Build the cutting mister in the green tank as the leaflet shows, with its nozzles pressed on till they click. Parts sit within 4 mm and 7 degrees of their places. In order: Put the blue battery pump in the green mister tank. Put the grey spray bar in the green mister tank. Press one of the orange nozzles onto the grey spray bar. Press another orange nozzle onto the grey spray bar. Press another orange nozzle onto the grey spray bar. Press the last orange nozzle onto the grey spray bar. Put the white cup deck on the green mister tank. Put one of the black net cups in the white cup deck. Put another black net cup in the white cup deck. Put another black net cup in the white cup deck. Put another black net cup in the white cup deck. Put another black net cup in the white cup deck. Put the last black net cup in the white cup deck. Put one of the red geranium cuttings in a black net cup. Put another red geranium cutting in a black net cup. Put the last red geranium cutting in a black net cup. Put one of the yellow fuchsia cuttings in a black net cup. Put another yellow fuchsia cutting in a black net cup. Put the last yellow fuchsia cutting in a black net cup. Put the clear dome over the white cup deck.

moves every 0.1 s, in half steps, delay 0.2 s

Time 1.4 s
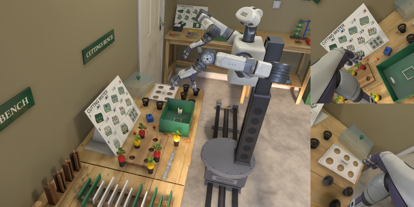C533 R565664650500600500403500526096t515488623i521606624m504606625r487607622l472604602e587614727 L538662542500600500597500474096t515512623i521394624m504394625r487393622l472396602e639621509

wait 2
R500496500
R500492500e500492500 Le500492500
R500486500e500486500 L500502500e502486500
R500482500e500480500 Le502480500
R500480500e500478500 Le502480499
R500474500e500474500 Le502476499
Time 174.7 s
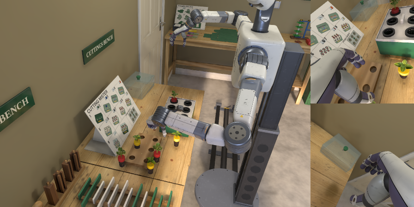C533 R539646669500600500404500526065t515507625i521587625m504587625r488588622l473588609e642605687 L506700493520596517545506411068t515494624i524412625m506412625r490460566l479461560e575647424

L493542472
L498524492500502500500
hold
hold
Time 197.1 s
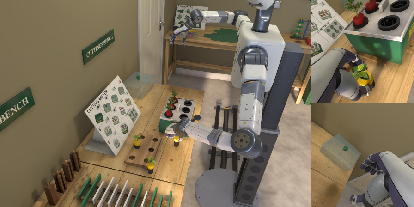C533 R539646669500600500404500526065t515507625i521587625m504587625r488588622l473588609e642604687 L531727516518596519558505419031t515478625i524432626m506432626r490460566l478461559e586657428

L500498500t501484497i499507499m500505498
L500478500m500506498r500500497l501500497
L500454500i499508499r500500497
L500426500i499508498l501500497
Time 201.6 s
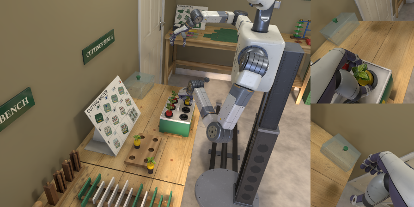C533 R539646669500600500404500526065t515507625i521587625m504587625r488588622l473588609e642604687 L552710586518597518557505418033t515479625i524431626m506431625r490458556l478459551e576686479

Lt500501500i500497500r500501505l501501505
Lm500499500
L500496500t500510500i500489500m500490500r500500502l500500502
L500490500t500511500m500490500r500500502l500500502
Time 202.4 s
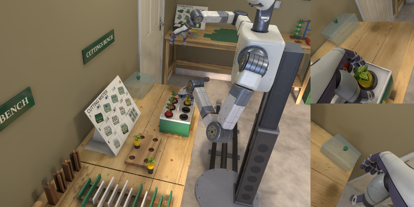C533 R539646669500600500404500526065t515507625i521587625m504587625r488588622l473588609e642604687 L552708585518597518557505418065t515493625i524414626m506413625r490459564l478461558e575686479

L500464500l501500501
L500446500
L494430494
L486414484
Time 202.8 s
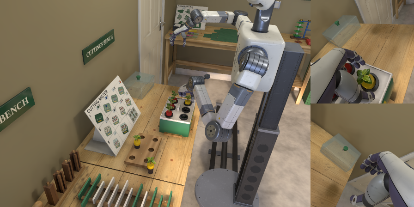C533 R539646669500600500404500526065t515507625i521587625m504587625r488588622l473588609e642604687 L552701585518597518557505418066t515494625i524413626m506413625r490460566l479461559e573685481

L467428463t500501500i500498500m500499500
L441464439
L422500418500500500500m500499500
L416512410
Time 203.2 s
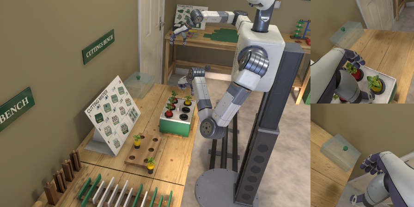C533 R539647669500600500404500526065t515507625i521587625m504587625r488588622l473588609e642604687 L548687581518597518557505418067t515494625i524412626m506413625r490459566l479461559e566682479

L416512410
L416512410
L416512412
L418512412
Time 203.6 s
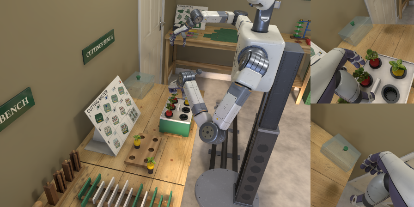C533 R539646669500600500404500526065t515507625i521587625m504587625r488588622l473588609e642604687 L531689563518597519557505418068t515494625i524412626m506412625r490459566l479461559e564675462

L418510412
L418510412
L416510412
L416512412
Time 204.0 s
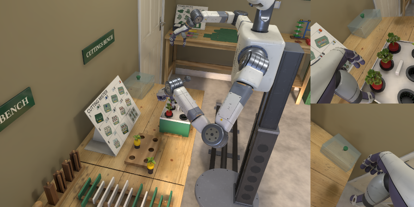C533 R539646669500600500404500526065t515507625i521587625m504587625r488588622l473588609e642604687 L515691546518597519557505418068t515494625i524412626m506412625r490459566l479461559e563668450

L416512412
L418512412
L418510412
L418512412
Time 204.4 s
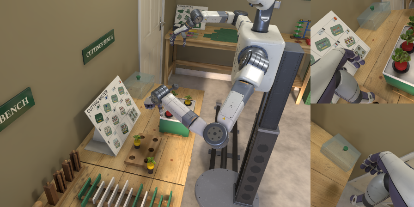C533 R539646669500600500404500526065t515507625i521587625m504587625r488588622l473588609e642604687 L500693531518597519557505418068t515494625i524412626m506412625r490459566l479461559e561663445

L422522416500498500500
L428544424
L445560445
L469568469500500500500
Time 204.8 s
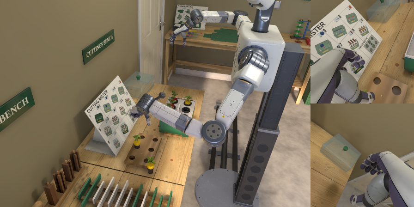C533 R539646669500600500404500526065t515507625i521587625m504587625r488588622l473588609e642604687 L482697511518596519558506419068t515494625i524412626m506412625r490459566l479461559e557659445

L490556490
L500530498
hold
hold
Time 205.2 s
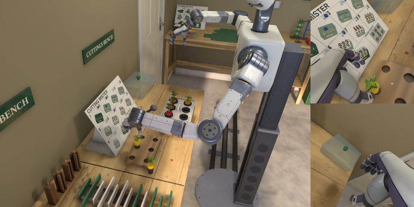C533 R539646669500600500404500526065t515507625i521587625m504587625r488588622l473588609e642604687 L476708506518596520558506419068t515494625i524412626m506412625r490459566l479461559e555661448

hold
L500522498
L500544498
L502560500
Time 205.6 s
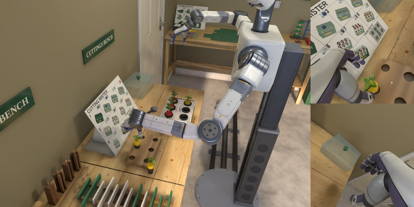C533 R539646669500600500404500526065t515507625i521587625m504587625r488588622l473588609e642604687 L476709506518596519558506419068t515494625i524412626m506412625r490459566l479461559e556661448

L500560500498500500500t500495500i500505500m500506500
L500552500t500489500i500511500m500511500
L500542500t500489500i500511500m500512500
L500532500t500499500i500500499m500501500
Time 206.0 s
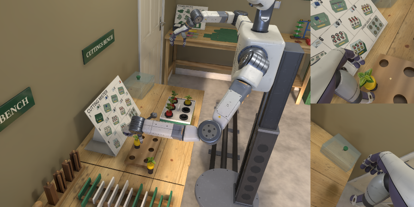C533 R539646669500600500404500526065t515507625i521587625m504587625r488588622l473588609e642604687 L476719505518596519558505419066t515493625i524413626m506413625r490459566l479461559e556664451

L500524500t500495499i500502499m500503499r500500499l500500499
L500514500t500497500i500504500m500503500r500500501l500501500
Lt500496500i500505500r500500501l500500501
L500500500i500501500m500501500
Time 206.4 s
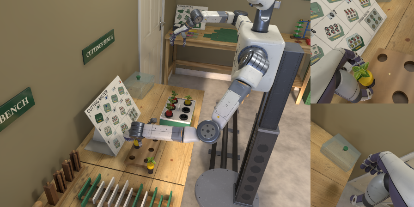C533 R539646669500600500404500526065t515507625i521587625m504587625r488588622l473588609e642604687 L476726505518597519558505419046t515483624i524421625m506423625r490460565l479461559e556666455

Lt500493499i500503500m500503499r500500498l500499498
Lt500496500i500504500m500505500r500500499l501500500
Lt500496500
Lt500497500i500504500m500504500r500500501
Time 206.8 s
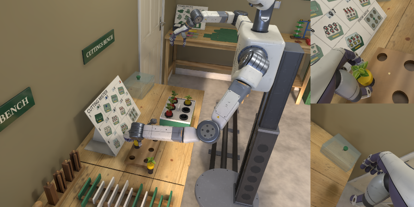C533 R539646669500600500404500526065t515507625i521587625m504587625r488588622l473588609e642604687 L476726505518597519558505419037t515478624i524426625m506427625r490460565l478461559e556666454

Lt500496500i500504500m500505500
Lt500501500i500504500m501500500
Lt500497500i499500500m500501500
Lt501491498i499502499m500503498r500500498l500500498
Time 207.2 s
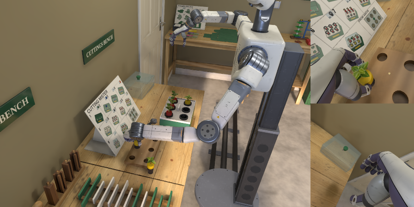C533 R539646669500600500404500526065t515507625i521587625m504587625r488588622l473588609e642604687 L476726505518597519558505419031t515477625i524430625m506431625r490460566l479461560e556666454

Lt501486497i499504499m499505498r500500497l500500497
Lt501488497r500500497
L500496500t501488497i500506499m500506498r500500497l501500497
L500478500i500507499r500500497
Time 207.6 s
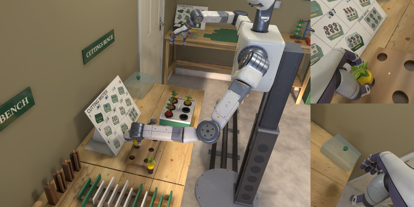C533 R539646669500600500404500526065t515507625i521587625m504587625r488588622l473588609e642604687 L476726505518597519558505419030t515475624i523430625m506431625r490460563l479461557e556666454

L500454500m500507498r500500497l501499498
L500426500t500488497r500500497l500500498
L502408500l500500498
L502390502r500499497l500500498
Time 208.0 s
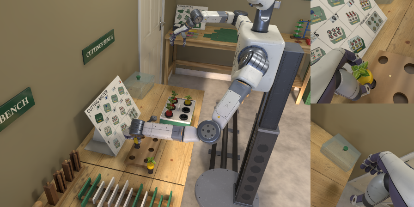C533 R539646669500600500404500526065t515507625i521587625m504587625r488588622l473588609e642604687 L476718505518597518558505419029t515475624i524430625m506432625r490460560l479460554e556664451

L510386508t501487497l500499498
L527392525
L549408543502502498500
L569432559502504498500r499499499l500499499
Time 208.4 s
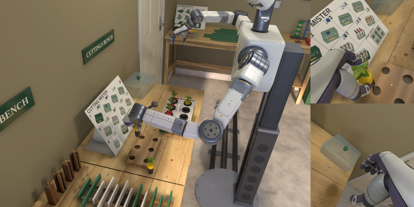C533 R539646669500600500404500526065t515507625i521587625m504587625r488588622l473588609e642604687 L478696507518597518558505419029t515475624i524431625m506431625r490459557l479460552e556658445

L581452570
L586468576500504500500
L590474578500504500500r500498499l500499500
L590474578500504500500
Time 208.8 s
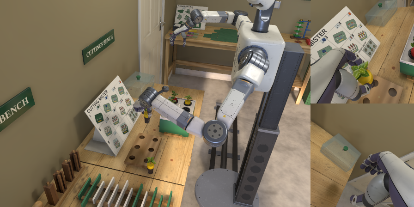C533 R539646669500600500404500526065t515507625i521587625m504587625r488588622l473588609e642604687 L493685520518597518556505418029t515475624i524431625m506431625r490458556l478459551e559658441

L588474576502504498500
L588474576502504498500
L588474578500504498500
L588474578500504500500
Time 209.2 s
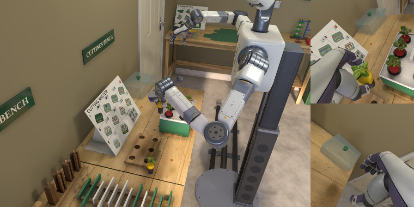C533 R539646669500600500404500526065t515507625i521587625m504587625r488588622l473588609e642604687 L512680535519597518554505416029t515475624i524431625m506431625r490457556l478458551e561660443

L588474578500504500500
L590478578500504500500
L588486578500504498500
L586508576502504498500
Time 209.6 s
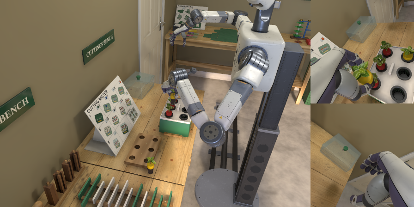C533 R539646669500600500404500526065t515507625i521587625m504587625r488588622l473588609e642604687 L530675551519597517552505415029t515475624i524431625m506431625r490457556l478458551e558666452

L579538570502504500500
L561572551500504500500
L539592533
L520594516
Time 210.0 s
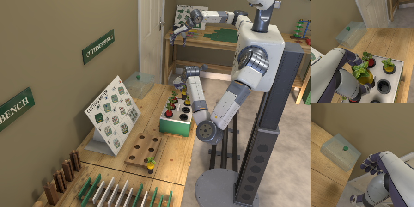C533 R539647669500600500404500526065t515507625i521587625m504587625r488588622l473588609e642604687 L545682564520596517550505413029t515475624i524431625m506431625r490457556l478458551e561674462

L508576506
L502544500
hold
hold
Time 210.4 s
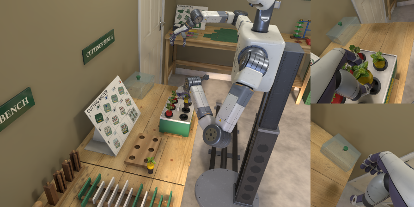C533 R539646669500600500404500526065t515507625i521587625m504587625r488588622l473588609e642604687 L548697566520596517549505413029t515475624i524431625m506431625r490457556l478458551e569677461

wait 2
Lt502487497i499507498
L498500500
L496502500
L496508500502500500500
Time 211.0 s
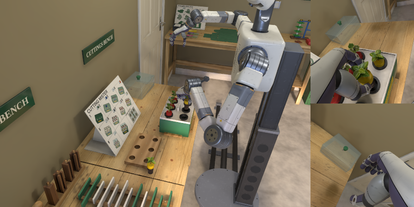C533 R539646669500600500404500526065t515507625i521587625m504587625r488588622l473588609e642604687 L548697566520596517550505413029t515475624i524431625m506432625r490457556l478458551e569677460

L498526500
L500548498
L500554498
L500548500
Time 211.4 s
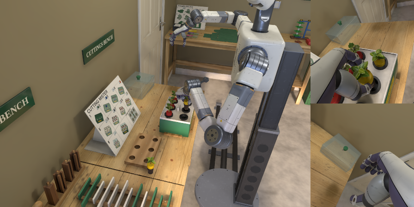C533 R539646669500600500404500526065t515507625i521587625m504587625r488588622l473588609e642604687 L547700566520596518549505413029t516475624i524431625m506432625r490457556l478458551e571678459

L500532500
L500520500
L500508500
L500504500
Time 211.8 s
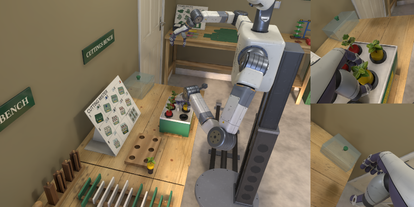C533 R539646669500600500404500526065t515507625i521587625m504587625r488588622l473588609e642604687 L547709566520596518550505413029t516475624i524431625m506432625r490457556l478458551e573678458

hold
hold
Lt500489498i499506499m500505499
Lt500494499i499503500m500502500
Lt500499500i501500500m500500499
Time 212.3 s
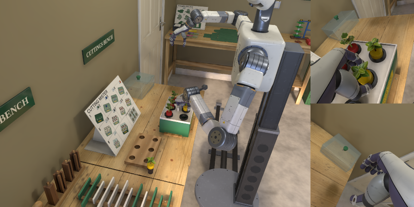C533 R539646669500600500404500526065t515507625i521587625m504587625r488588622l473588609e642604687 L548710566520596518549506413029t516475624i524431625m506432625r490457556l478458551e573678458

Lt500502500i500498500m500498500
Lt500504500i500496500m500496500
Lt500505500i500494500m500493501r500501502l500501501
Li500496500m500492500r500504504l501502505
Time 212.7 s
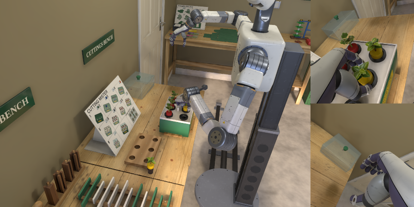C533 R539646669500600500404500526065t515507625i521587625m504587625r488588622l473588609e642604687 L548710566520596518550506413032t515477625i524430625m506431625r490457556l478458551e573678458

Lm500493500r500501505l500501503
Lm500494500r500501503l501501505
L498498500t500511500i500490500m500484500r500499504l501501504
L498492500t500512500i500488500m499482500
